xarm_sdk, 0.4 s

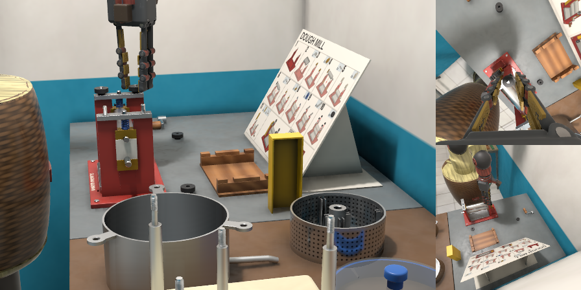R 397 59 201, 0 0 -100, 76 -65 0, 35. Camera 126 -1412 523, 28 91 -30, 95 -30 -1
arm.set_servo_cartesian([396.7, 58.5, 201.5, 179.7, 0.1, 49.4])
arm.set_gripper_position(226)

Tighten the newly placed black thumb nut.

arm.set_servo_cartesian([397.0, 58.2, 201.7, 179.8, 0.2, 98.9])
